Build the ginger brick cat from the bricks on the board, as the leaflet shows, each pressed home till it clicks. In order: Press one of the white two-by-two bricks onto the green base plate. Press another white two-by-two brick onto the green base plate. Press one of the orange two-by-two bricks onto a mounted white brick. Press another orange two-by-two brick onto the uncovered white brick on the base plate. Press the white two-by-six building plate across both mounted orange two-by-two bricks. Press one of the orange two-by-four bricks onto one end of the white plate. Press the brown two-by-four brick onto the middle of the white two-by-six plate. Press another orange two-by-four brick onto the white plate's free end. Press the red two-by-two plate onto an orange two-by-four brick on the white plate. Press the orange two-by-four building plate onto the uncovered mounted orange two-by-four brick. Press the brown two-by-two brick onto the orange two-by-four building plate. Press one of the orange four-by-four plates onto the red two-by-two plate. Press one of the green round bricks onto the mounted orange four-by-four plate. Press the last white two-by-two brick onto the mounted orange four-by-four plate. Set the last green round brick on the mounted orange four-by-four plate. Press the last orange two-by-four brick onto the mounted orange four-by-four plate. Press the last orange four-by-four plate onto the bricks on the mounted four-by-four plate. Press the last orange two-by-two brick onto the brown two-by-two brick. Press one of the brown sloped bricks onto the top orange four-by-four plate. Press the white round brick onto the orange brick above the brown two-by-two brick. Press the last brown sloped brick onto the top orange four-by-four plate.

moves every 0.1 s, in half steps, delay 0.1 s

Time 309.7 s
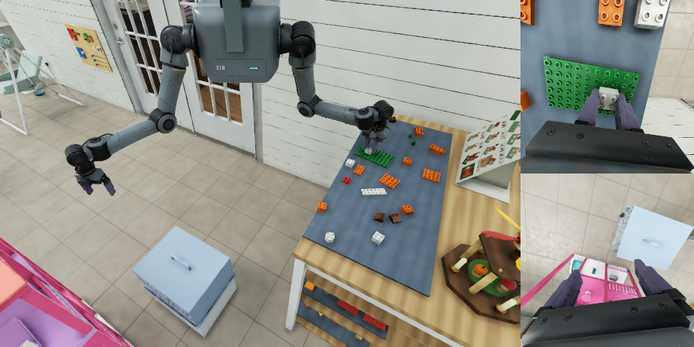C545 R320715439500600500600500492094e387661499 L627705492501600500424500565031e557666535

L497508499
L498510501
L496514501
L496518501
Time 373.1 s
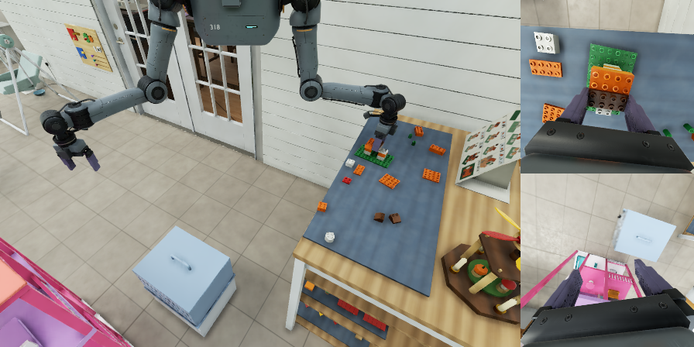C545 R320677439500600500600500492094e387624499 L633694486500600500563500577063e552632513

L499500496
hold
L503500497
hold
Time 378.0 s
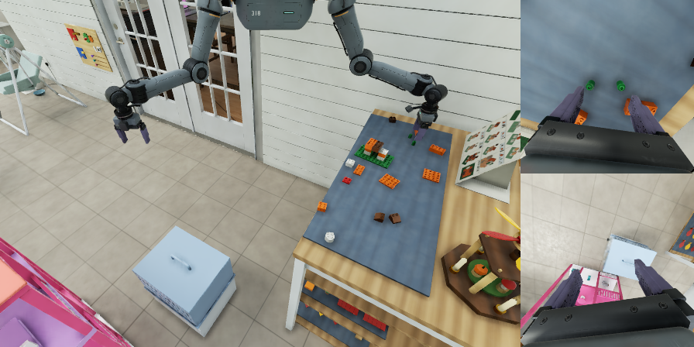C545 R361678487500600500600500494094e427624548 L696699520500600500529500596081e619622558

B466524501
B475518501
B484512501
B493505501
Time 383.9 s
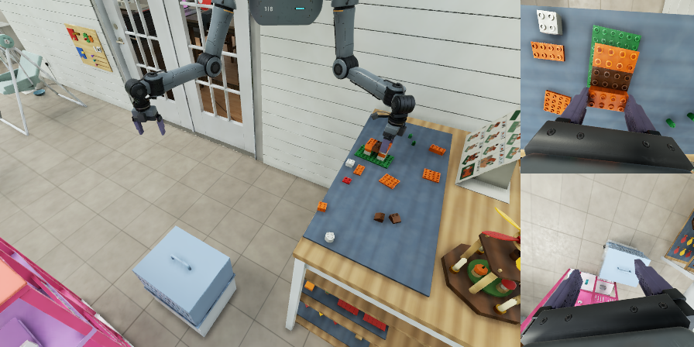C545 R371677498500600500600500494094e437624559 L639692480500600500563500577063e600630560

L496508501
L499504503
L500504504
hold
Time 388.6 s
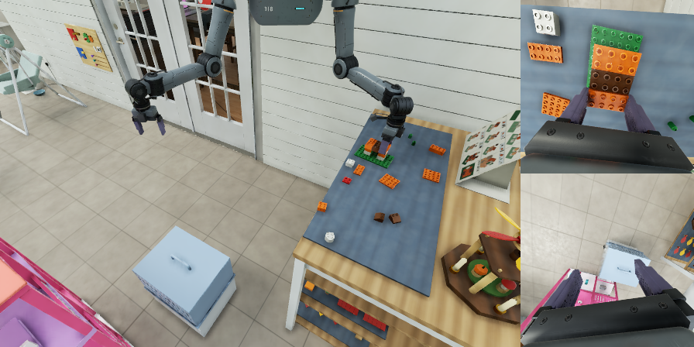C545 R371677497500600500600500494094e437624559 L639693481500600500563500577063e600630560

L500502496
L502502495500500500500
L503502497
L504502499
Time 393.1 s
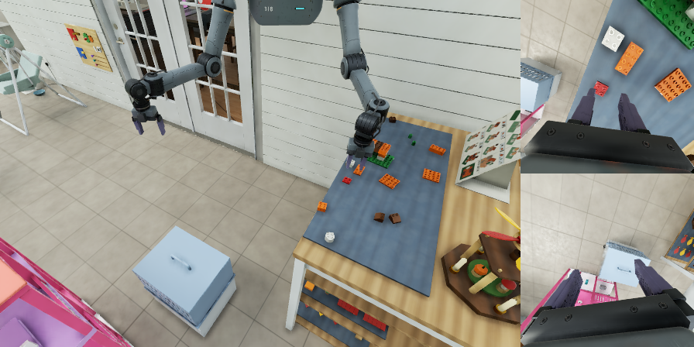C545 R371677498500600500600500494094e437624559 L594693448500600500594500465043e600617531

L484530487500536500500
L490522491501528502500
L492516496501520502500
L496508500498510501500
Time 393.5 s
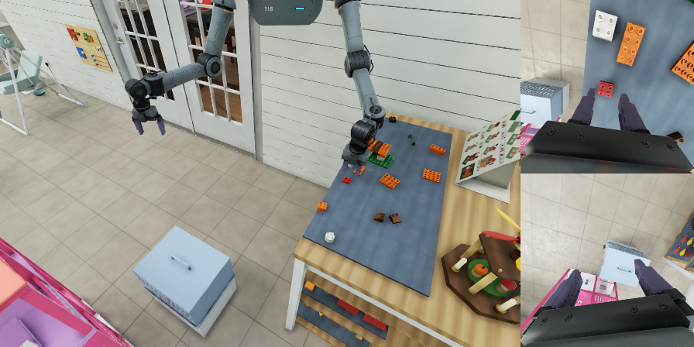C545 R371677497500600500600500494094e437624559 L591699445500600501584501446043e601613525

hold
L501502502500500500500
hold
hold
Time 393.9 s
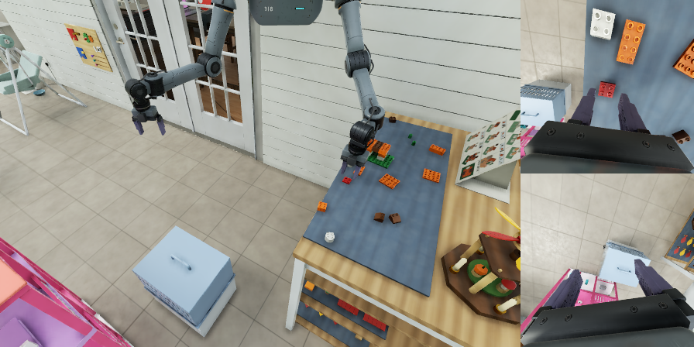C545 R371677497500600500600500494094e437624559 L591699445500600500583500444043e601613525

L500516500
L499532503500502500500
L498530501
L500522500
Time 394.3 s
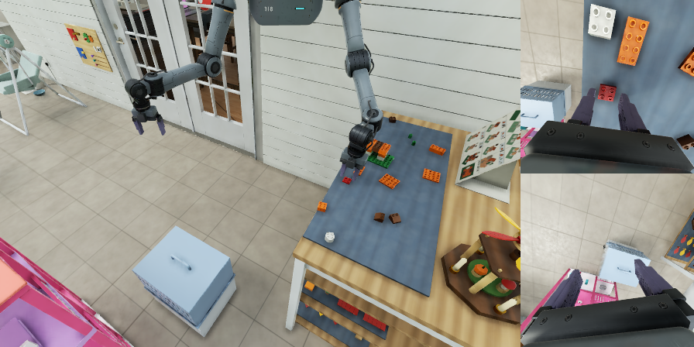C545 R371677498500600500600500494094e437624559 L591704446500600500583500444043e600612524

L500516500
L500512500
L499506498
hold
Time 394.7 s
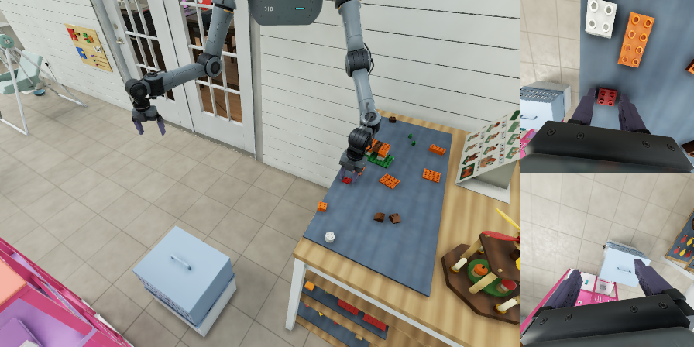C545 R371677498500600500600500494094e437624559 L591707446500600500583500444043e600611523

hold
L501500502500500500460
L501500502500500500460
L500500500500500500460
L499500498500500500460
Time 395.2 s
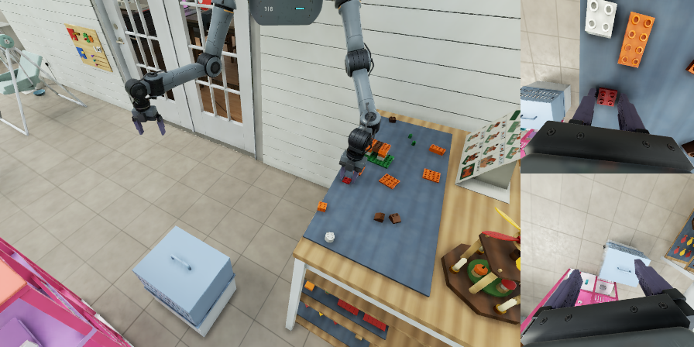C545 R371677498500600500600500494094e437624559 L591707446500600500583500444026e600611523

hold
hold
L501498502
L503484503
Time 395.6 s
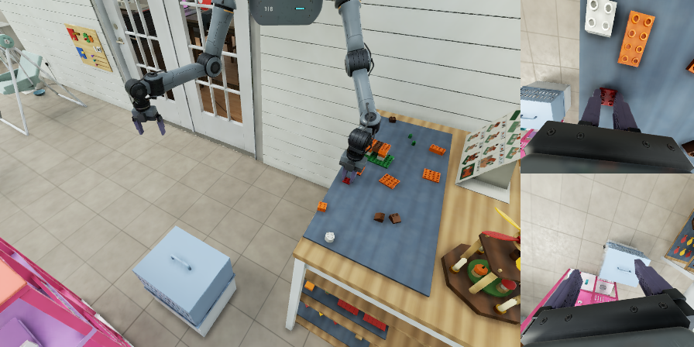C545 R371677497500600500600500494094e437624559 L591707446500600500583500444025e600611523

L508468505500502500500
L523456517
L541450530500502500500
L559452544500504500500
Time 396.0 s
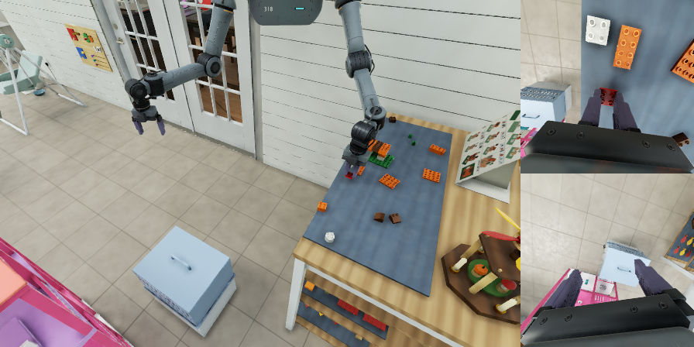C545 R371677497500600500600500494094e437624559 L594699448500600500582500443025e603614527

L570456551
L578464555502502499500
L578470556502504499500
L578476556e484524538
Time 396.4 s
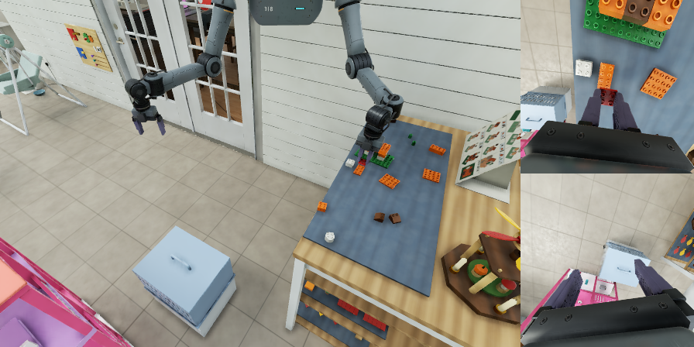C545 R371677498500600500600500494094e437624559 L610690459500600499581499441025e607621538

L579480558503502501500e465526538
L576486562503502501500e464522537
L575490558502504499500e476518532
L568494552e486514526
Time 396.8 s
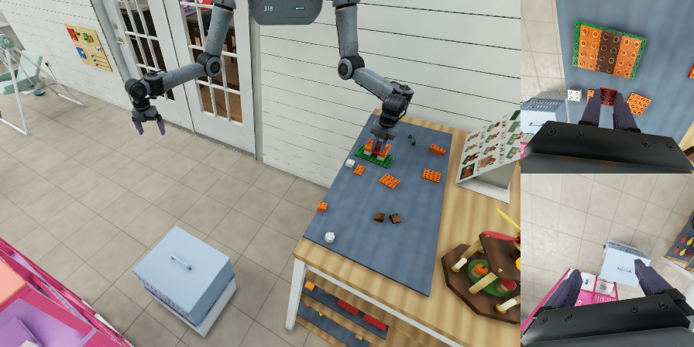C545 R371677498500600500600500494094e437624559 L629685473500600500579500439025e601626548

L556498543500502500500e495510521
L540502528500502500500e504506516
L526506518
L512504509
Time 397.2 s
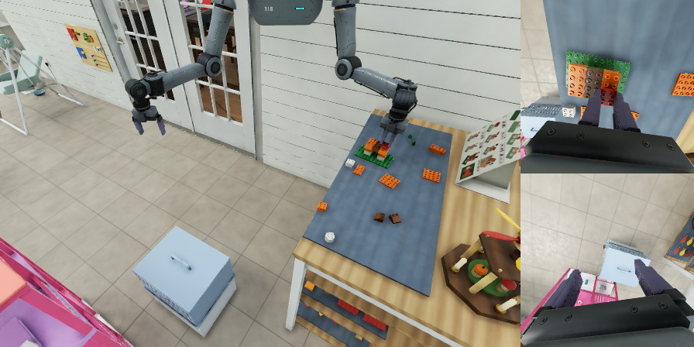C545 R371677498500600500600500494094e437624559 L639685480500600500578500438025e601628551

hold
L500500500
hold
hold
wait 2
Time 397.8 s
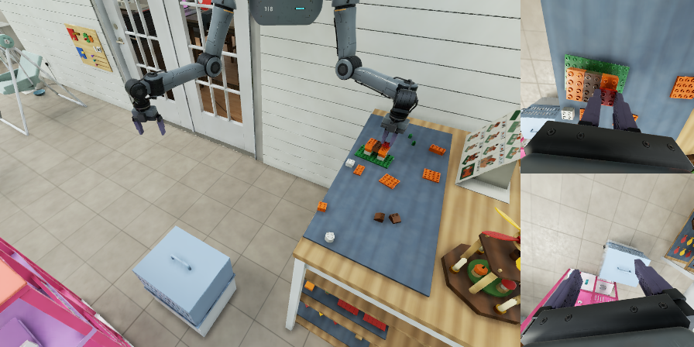C545 R371677498500600500600500494094e437624559 L639686481500600500578500438025e601628552

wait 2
L500508500500502500500
L501516502
L503514501
L501510502
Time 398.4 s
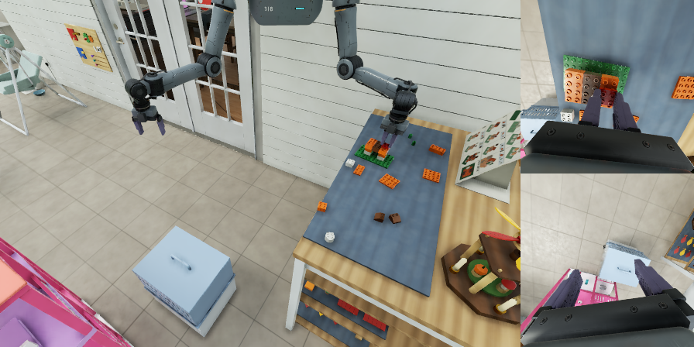C545 R371677498500600500600500494094e437624559 L639688481500600500578500437025e603628553

L500504500
L502502499
hold
L501502502
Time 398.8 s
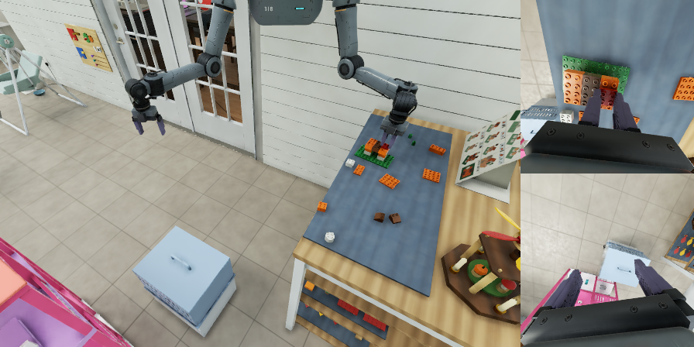C545 R371677497500600500600500494094e437624559 L639688481499600500578501437025e604628553

hold
L499502503
hold
L496502501
L497502499
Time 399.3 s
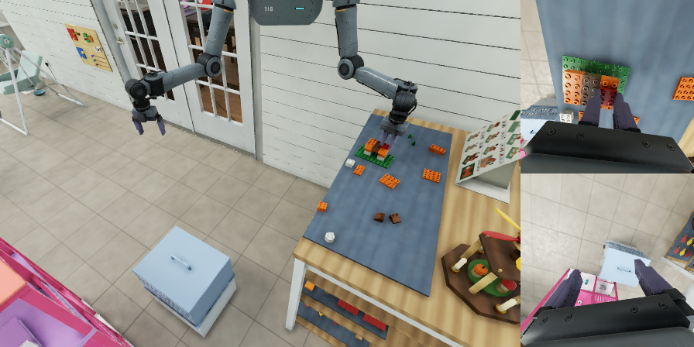C545 R371677497500600500600500494094e437624559 L639688481500600500578500437025e604628554

L499502498500500500500
L500504500
L501506502
L499510503
L499514503
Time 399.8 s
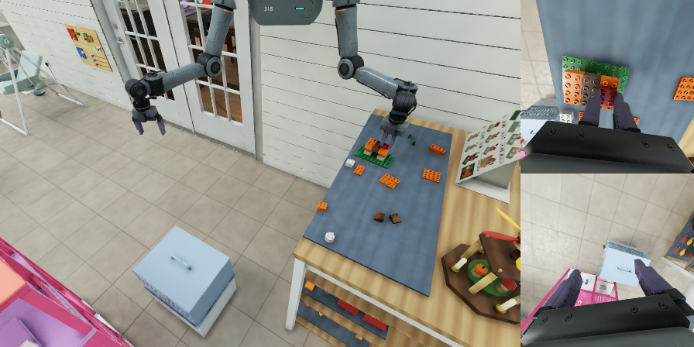C545 R371677497500600500600500494094e437624559 L639689481500600500578500437025e604628554

L498514505
L498514505
hold
hold
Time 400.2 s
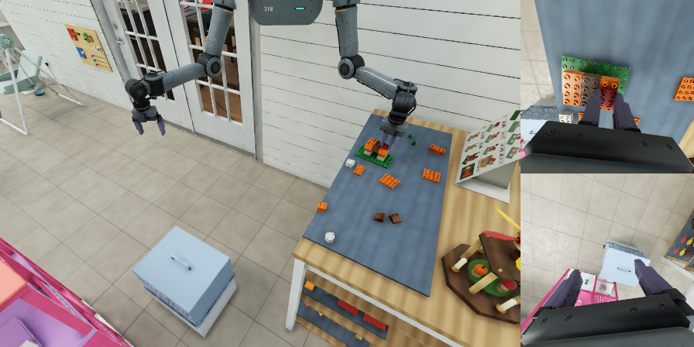C545 R371678497500600500600500494094e437624559 L639689481500600500578500437025e604628554

L499508503
L500502500500500500513
L500500500
hold
hold
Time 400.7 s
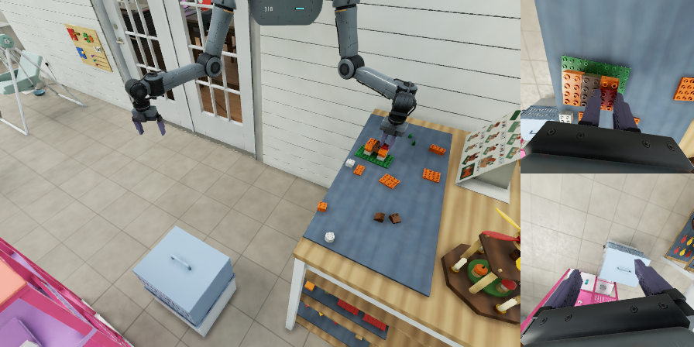C545 R371677497500600500600500494094e437624559 L639689481500600500578500437025e604628554

hold
hold
L499496498
L497484497500498500500
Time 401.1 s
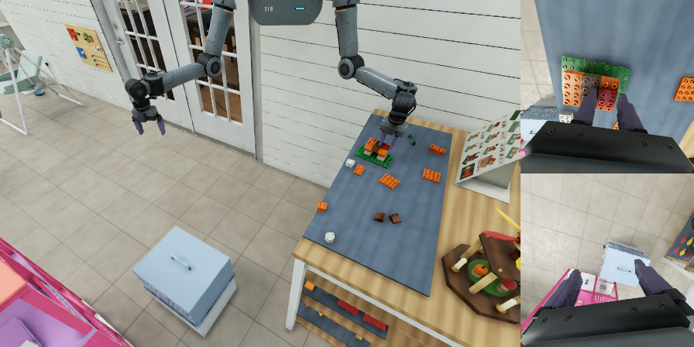C545 R371677497500600500600500494094e437624559 L639689481500600500578500437038e604628554

L489474493
L469480479500498500500
L450490467502496499505
L432504455502496499500
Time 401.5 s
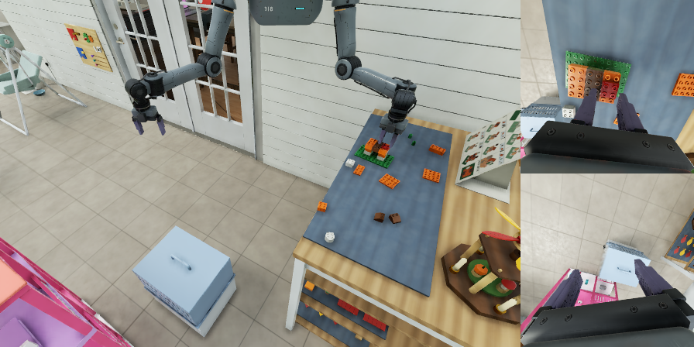C545 R371677498500600500600500494094e437624559 L634685478500600500579500438038e599628551

L421518448500496500500
L419530447
L422536450498496501500
L435540456498496501500
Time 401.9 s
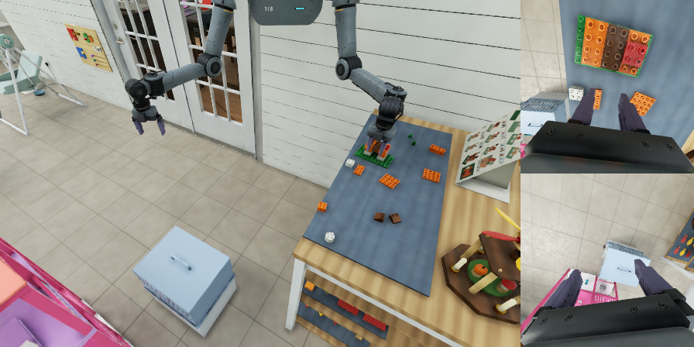C545 R371677498500600500600500494094e437624559 L617690467500600500580500440043e602626548

L449540466500496500500
L469532479
L486524490498498501500
L494516496
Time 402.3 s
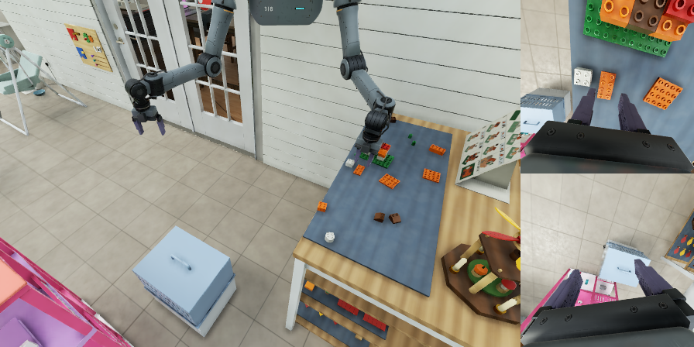C545 R371677497500600500600500494094e437624559 L608697460500600500582500442043e604624544

L497508499
hold
hold
L500500500
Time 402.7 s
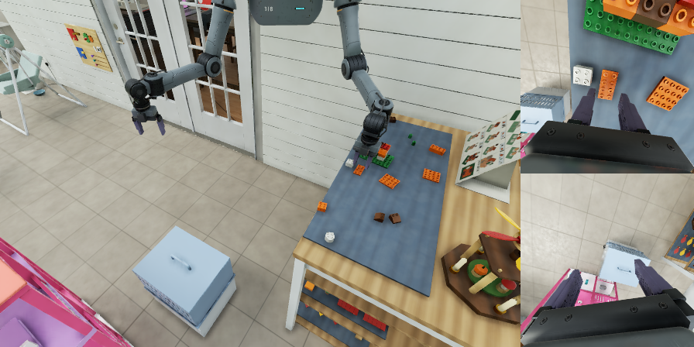C545 R371677497500600500600500494094e437624559 L607699460500600500582500443043e604624544

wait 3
L500516500
L499532503
L501532502
L500524500
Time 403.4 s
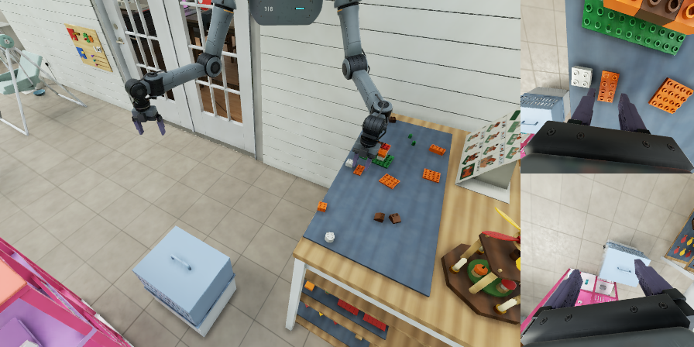C545 R371677497500600500600500494094e437624559 L607703460500600500582500443043e606623543

L499516498500502500500
L500512500
hold
hold
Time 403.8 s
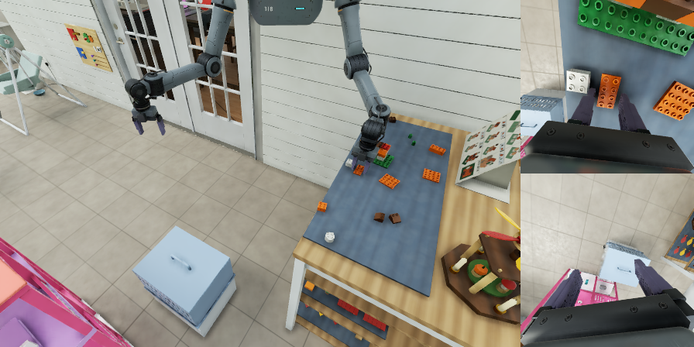C545 R371677497500600500600500494094e437624559 L607707460500600500582500442043e606623542

L500500500500500500460
L500500500500500500460
L500500500500500500460
L500500500500500500460
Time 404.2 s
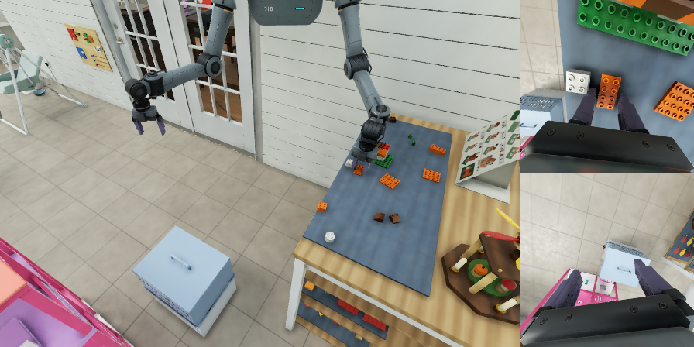C545 R371677498500600500600500494094e437624559 L607707460500600500581500442026e606623542

hold
hold
L500498500500498500500
L500492500500490500500
L500484500500480500500
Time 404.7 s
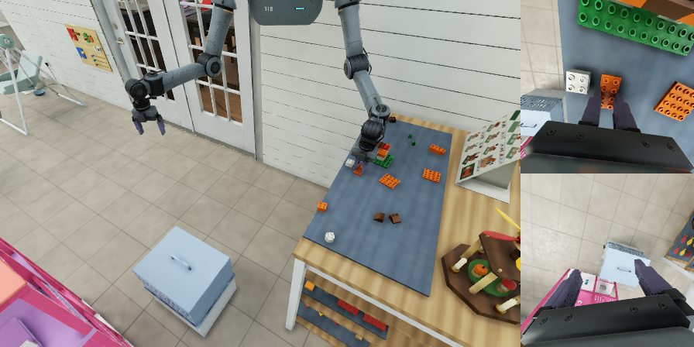C545 R371677497500600500600500494094e437624559 L607706460500600500582500443025e606623543

L500476500500472500500
L501470504500468500500
L505464507500466500500
L505458509500464500500
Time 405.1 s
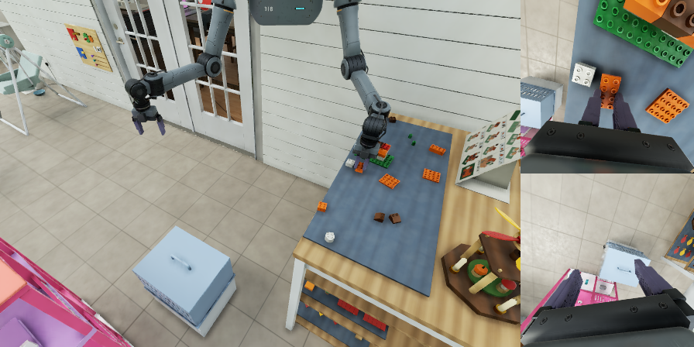C545 R371677497500600500600500494094e437624559 L608701461500600500593500463025e602625546

L509454512500464500500
L511454517500464500500
L517456524502464499500
L520460527502466499500
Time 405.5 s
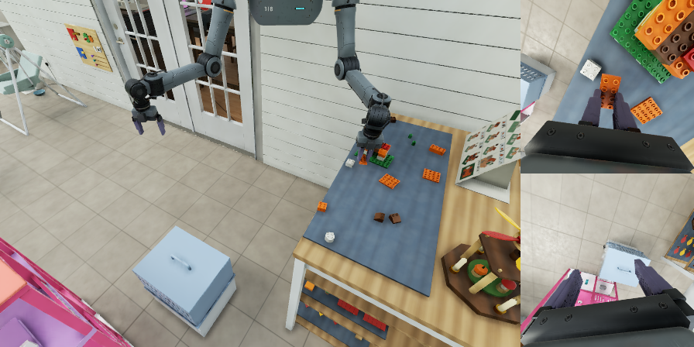C545 R371677497500600500600500494094e437624559 L610691464500600500599500490025e596628551

L522464530500466500500
L524470536500464500500
L528478541502464499500
L530486542502466499500
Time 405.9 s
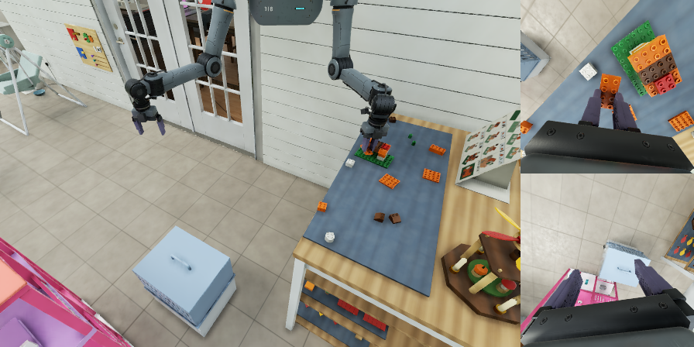C545 R371677498500600500600500494094e437624559 L615683471500600500599500517025e591630557

L530492542500466500500
L530498542500466500500
L530502540500464500500
L526506535500464500500
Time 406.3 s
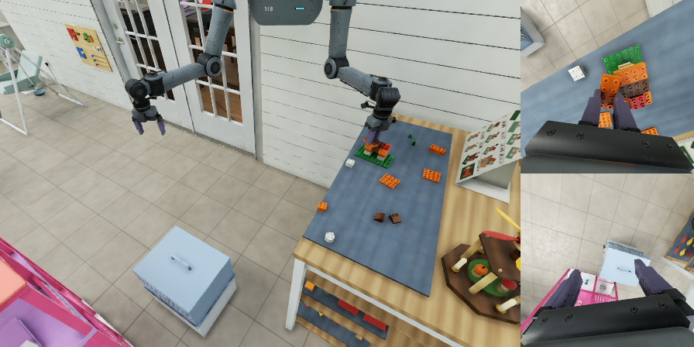C545 R371677498500600500600500494094e437624559 L622682481500600500591500542025e589632564

L523510532500466500500
L519510527500466500500
L515510522502464499500
L512510515501466497500
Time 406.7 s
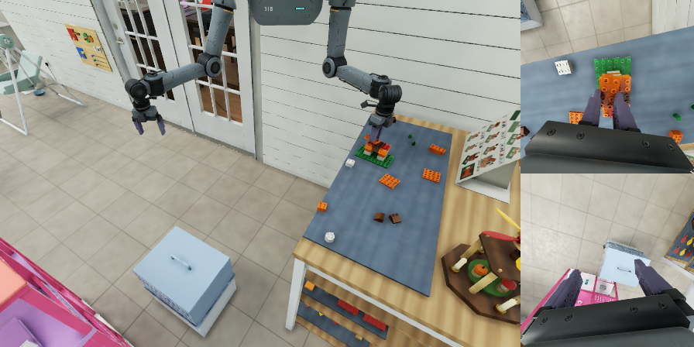C545 R371677498500600500600500494094e437624559 L626684487499600500576500565025e588632568

L508510510499474498500
L505510507498482501500
hold
L501502502500498500500
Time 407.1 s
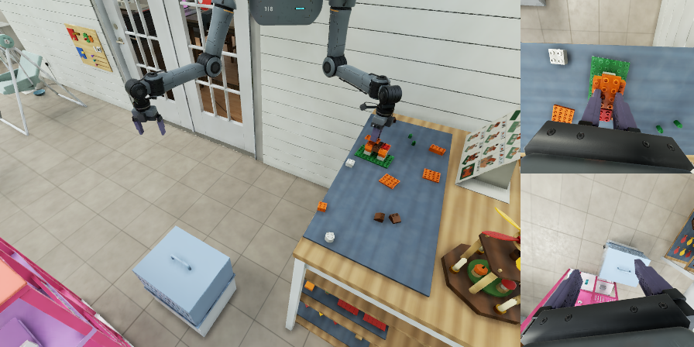C545 R371677498500600500600500494094e437624559 L628686489500600500563500578025e589633570

hold
hold
hold
hold
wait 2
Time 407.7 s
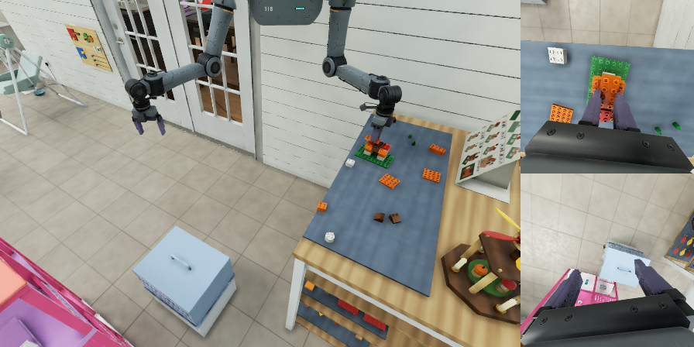C545 R371677498500600500600500494094e437624559 L628686490500600500563500578025e589633571

hold
L500508500
L500516500
L500514500
L499508498
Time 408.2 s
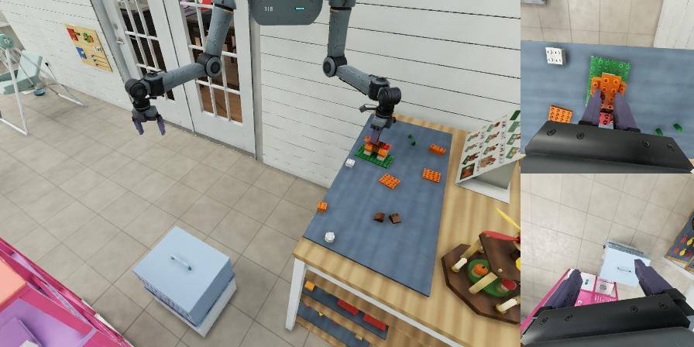C545 R371677498500600500600500494094e437624559 L628688490500600500563500578025e590633571

L501504497
hold
L503502501
hold
L501502502
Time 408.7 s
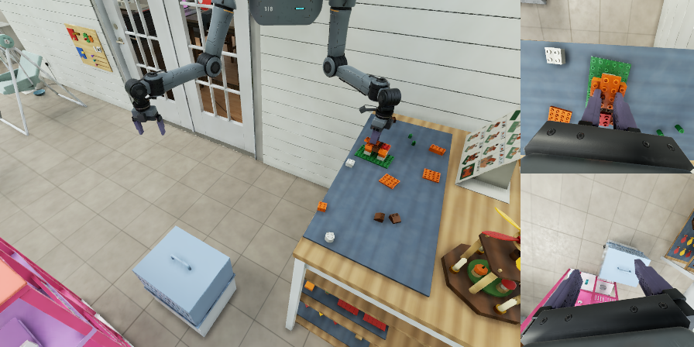C545 R371677497500600500600500494094e437624559 L628688489500600500563500578025e590633571

L499502503
L496502501
hold
L497502499
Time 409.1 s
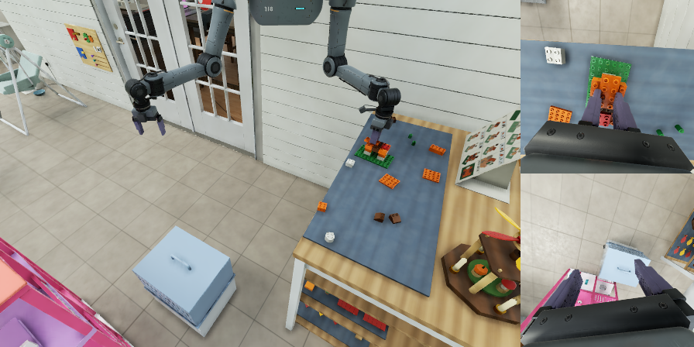C545 R371678497500600500600500494094e437624559 L628688489500600500563500578025e590633571

L499502498
L500504500
L499506503
L499512503
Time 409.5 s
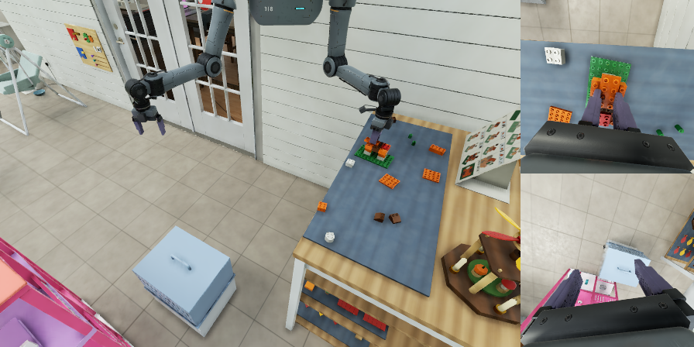C545 R371677497500600500600500494094e437624559 L628688489500600500563500578025e590633571

L498516505
L498520505
L496524508
hold
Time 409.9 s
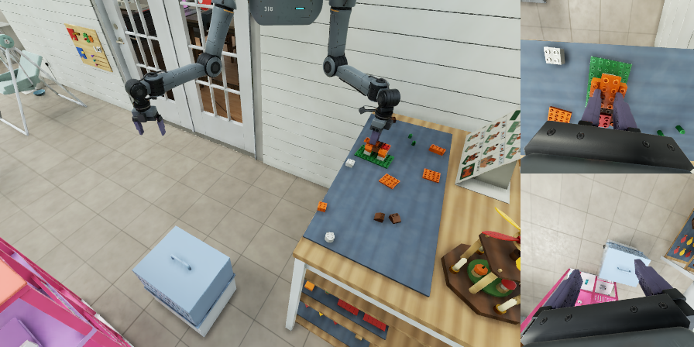C545 R371678497500600500600500494094e437624559 L628689489500600499563500578025e590633572

L496520508
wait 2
L499510503
L500502500503500501513
L500500500
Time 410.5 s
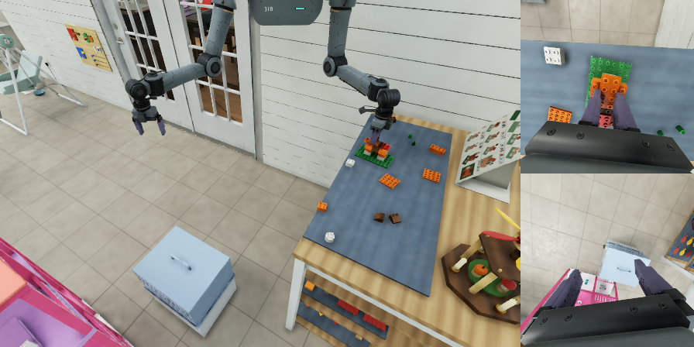C545 R371678497500600500600500494094e437624559 L628689489500600500563500578025e590633571

hold
hold
L500496500
L500482500
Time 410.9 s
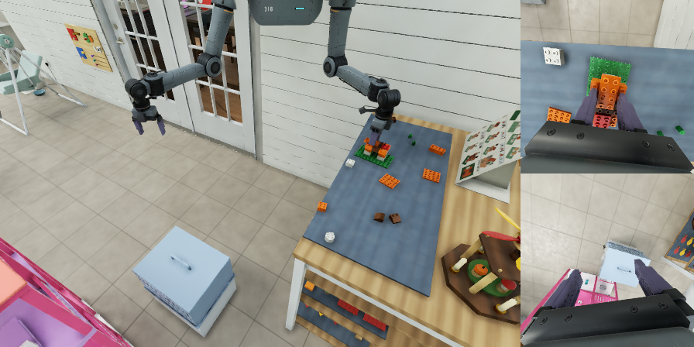C545 R371677497500600500600500494094e437624559 L628689490500600500563500578038e590633571

L503472503
L515478518500496500500
L530488540500490500500
L548498566500488500500
